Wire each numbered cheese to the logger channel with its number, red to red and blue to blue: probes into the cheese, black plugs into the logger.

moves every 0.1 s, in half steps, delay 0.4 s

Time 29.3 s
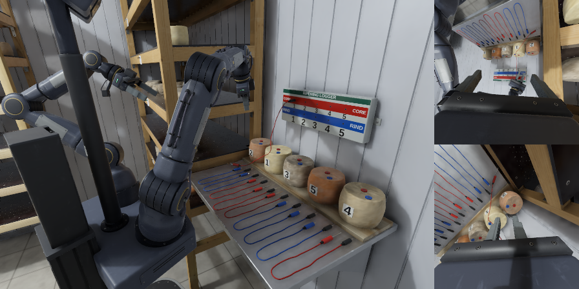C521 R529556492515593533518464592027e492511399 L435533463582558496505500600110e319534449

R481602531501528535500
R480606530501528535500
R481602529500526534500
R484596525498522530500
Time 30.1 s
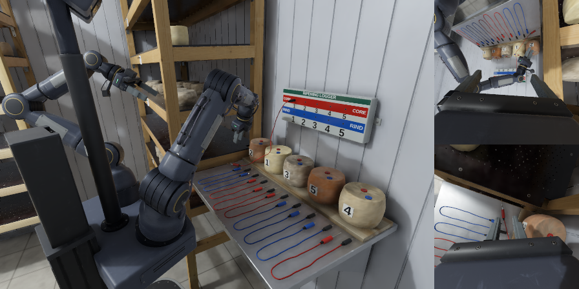C521 R520600505480592535567487573027e503522414 L435533464582558496505500600110e319534448

R497550500498506509500
R498540499499504504500
R498522499500502503500
hold
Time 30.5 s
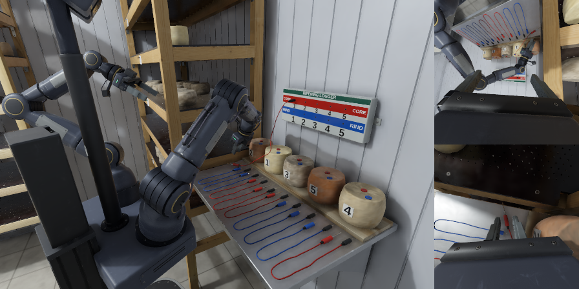C521 R518615508471589536574497567027e508530420 L435533464582558496505500600110e319534448

hold
hold
R498510499
R497522497
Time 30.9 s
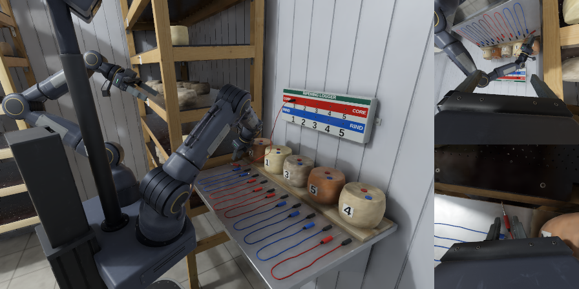C521 R517623508469588537576500564027e511534422 L435533464582558496505500600110e319534448

R495534496498500499500
R497536497
R497534497
R498526499
R498514499
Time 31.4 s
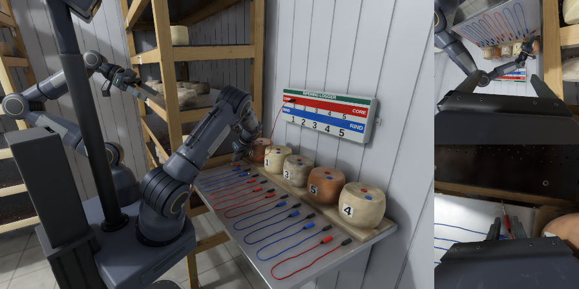C521 R517626508469588536576501565027e511535423 L435533464582558496505500600110e319534448

hold
hold
R501498498501500498474
hold
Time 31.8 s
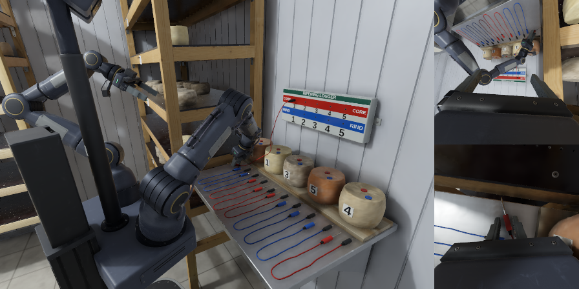C521 R517632508469588536576501565027e512538425 L435533464582558496505500600110e319534448

R500498497
hold
hold
R498498499
hold
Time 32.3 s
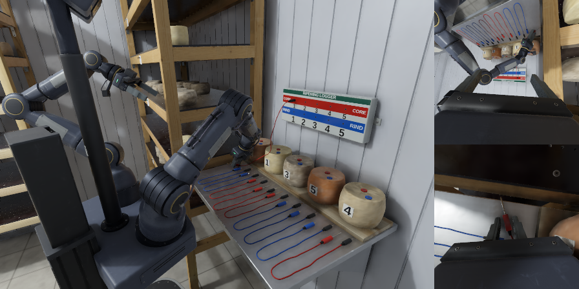C521 R517633508470588536576500565020e513538425 L435533464582558496505500600110e319534448

hold
hold
R500496497
R500484497e504496493
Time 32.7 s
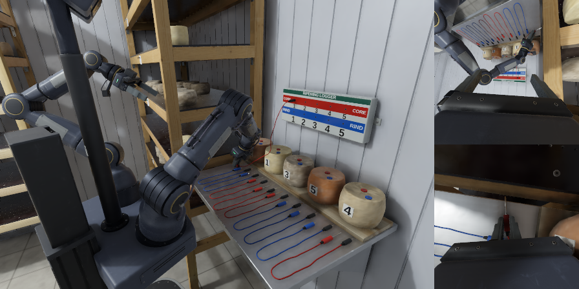C521 R517633508470588536576500565012e513538425 L435533464582558496505500600110e319534448

R500466497
R504438493502494488500
R509414487501486474500
R514402478499478457500
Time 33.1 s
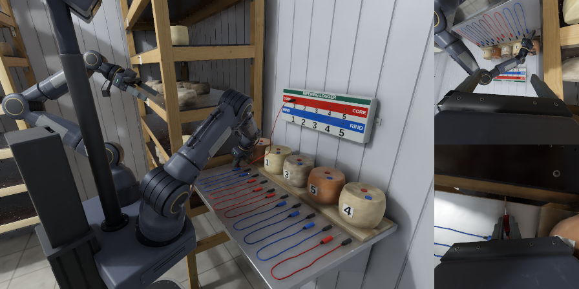C521 R517633508470588536576500565012e513538425 L435533464582558496505500600110e319534448

R520400473500472445500
R524400468501466438500
R527404468502466436500
R531412466498466438500
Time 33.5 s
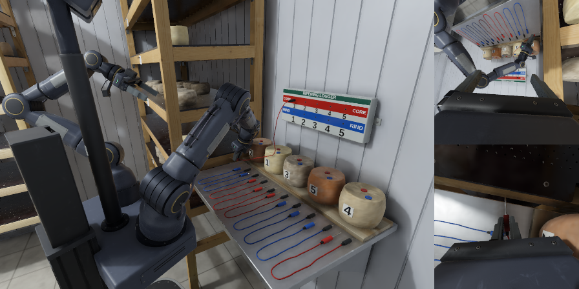C521 R518621507475590536573493568012e509531421 L435533464582558496505500600110e319534448

R541418464491468437500
R552432460484470439500
R563442456479470438500
R570450454474472438500
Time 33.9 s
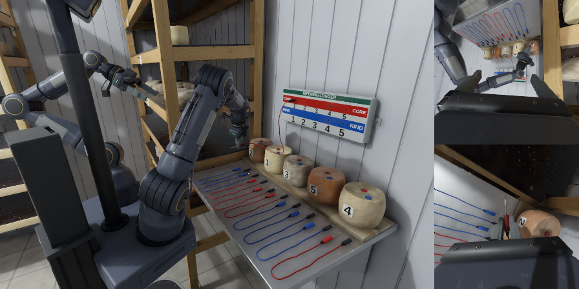C521 R523601501507594534548467581012e495517412 L435533464582558496505500600110e319534448

R576450454472472437500
R585454462471474439500e487494491
R593460471471476441500
R600474490475482452500
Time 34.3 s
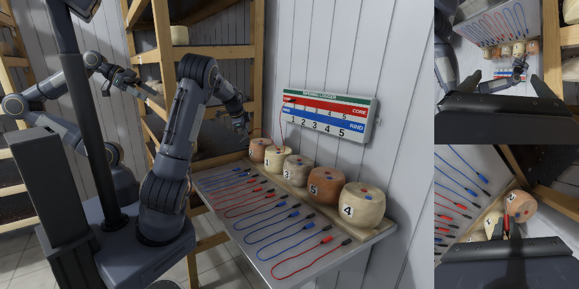C521 R533587494539587531511462592012e486510405 L435533464582558496505500600110e319534448

R599490507479488466500
R581510513485492477500
R549522510492496485500
R523530504
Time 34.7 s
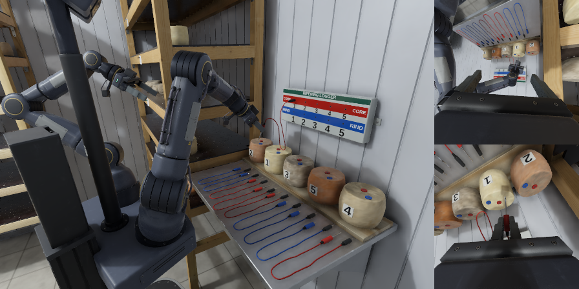C521 R550578486568569525480484597012e483508403 L435533464582557496505500600110e319534448

R507534501
R503534497500500500500
R498530499
R498518499
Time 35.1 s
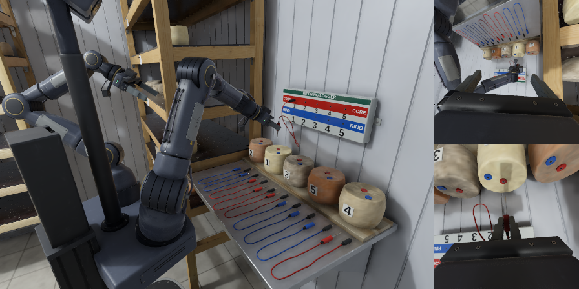C521 R566579488578558523473499596012e485512412 L435533464582558496505500600110e319534448

hold
hold
hold
hold
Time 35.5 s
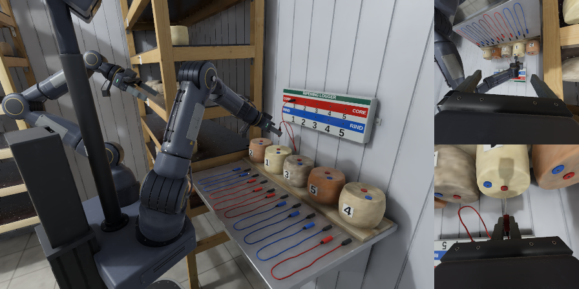C521 R568586488579557523472500596012e485514416 L435533464582558496505500600110e319534448

hold
R500502497500500497500
R500506497500500494500
R500510497
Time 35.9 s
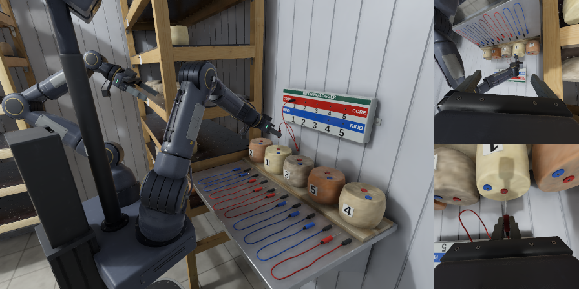C521 R567587488579557523472500596012e485515417 L435533464582558496505500600110e319534448

R500512497
R500514497
R500518497
R500526497
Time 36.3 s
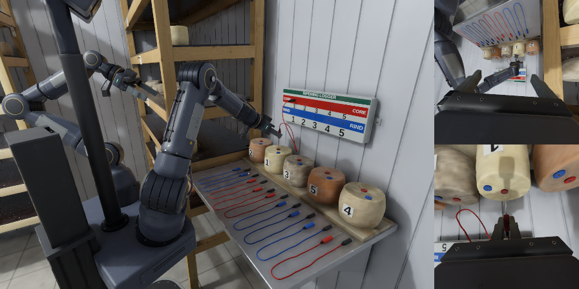C521 R567587488580556523472501596012e485515418 L435533464582558496505500600110e319534448

R500534497
R498538499
R500540497
R500544497
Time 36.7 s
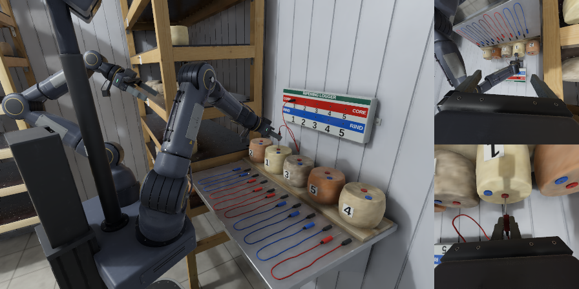C521 R568590488580555522472501596012e484516420 L435533464582558496505500600110e319534448

R500546497
R500532497
R500518497
R500508497
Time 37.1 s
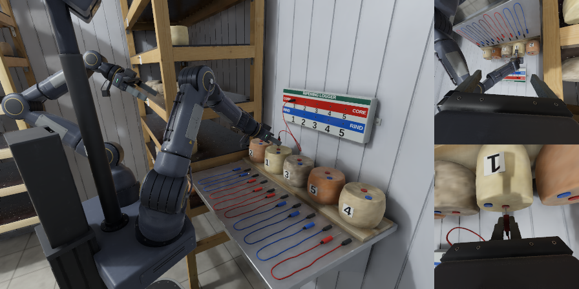C521 R567597488581555523472501596012e484518424 L435533464582557496505500600110e319534448

R500498497
R500496497
hold
R500496497499500502500
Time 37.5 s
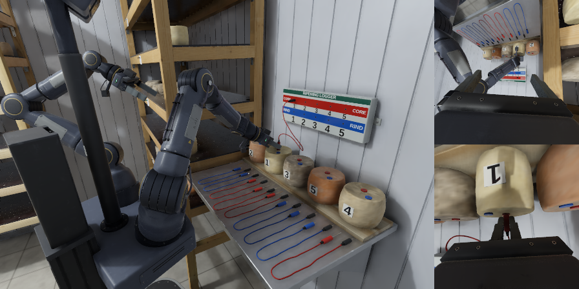C521 R567601488581554523472500596012e483520427 L434533463582557496505500600110e319534448

hold
hold
R500496497500500500510
R500496497500500500507
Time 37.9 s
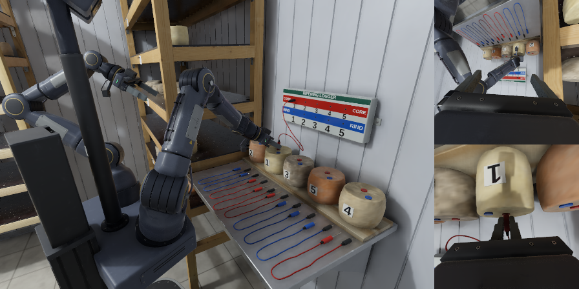C521 R568601488580555523472501596012e483519426 L435533464582558496505500600110e319534448

hold
hold
hold
hold
hold
